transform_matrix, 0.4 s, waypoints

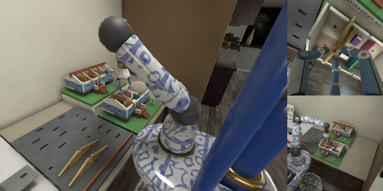R 462 -152 164, 2 5 -100, 2 -100 -5, 33, tips 0 -26 146, 21 13 146, -21 12 146. Base. Camera 27 415 558, 38 -77 -51, -88 -48 7
matrix: 1.000 0.025 0.018 0.462 0.024 -0.998 0.051 -0.152 0.019 -0.051 -0.999 0.164; gripper: 0.033; thumb: 0.000 -0.026 0.146; index: 0.021 0.013 0.146; middle: -0.021 0.012 0.146
base: 0.000 0.000 0.000

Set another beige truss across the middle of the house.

matrix: 0.907 0.422 0.012 0.452 0.421 -0.906 0.046 -0.061 0.030 -0.037 -0.999 0.182; gripper: 0.034; thumb: 0.000 -0.025 0.146; index: 0.021 0.012 0.146
